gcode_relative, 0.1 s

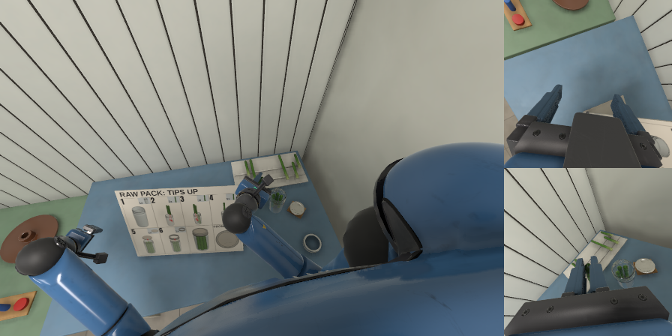R 421 -214 268, 63 -63 -46, -77 -59 -25, 13. L 472 390 188, 45 20 -87, 64 -75 16, 94. Base. Camera 97 -30 830, 54 -24 -80, -41 -91 0

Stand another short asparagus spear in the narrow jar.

T1 G91 G1 X-4.3 Y5.5 Z-3.9 A-3.0 B2.4 C2.0 S10.1
